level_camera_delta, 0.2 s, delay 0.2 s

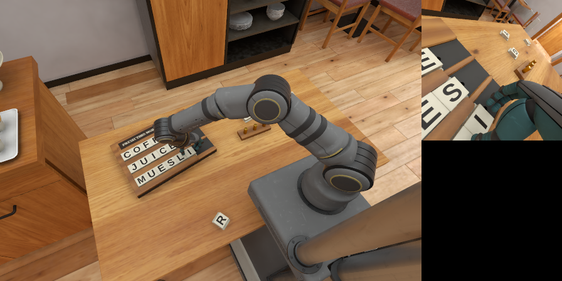R -76 746 445, -13 99 -8, 80 15 58, 46, tips 13 11 105, 20 69 106, 6 69 105. Base. Camera 794, 0 84 55, 100 0 0

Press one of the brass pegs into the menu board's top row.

R587480540505489494490t500506500i500493500m499494500 B500500500
